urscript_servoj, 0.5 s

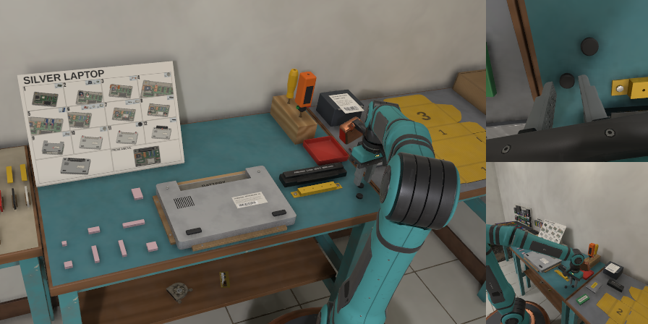R joints 40 -15 128 0 67 -40, 376 -268 27, 0 0 -100, 0 100 0, 30. Camera -431 733 994, 65 -45 -62, -50 -86 11
servoj([0.7042, -0.2601, 2.2366, -0.0015, 1.1674, -0.6996])
rq_move(186)

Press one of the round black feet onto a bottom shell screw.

servoj([0.7034, -0.2530, 2.2550, -0.0013, 1.1405, -0.6990])
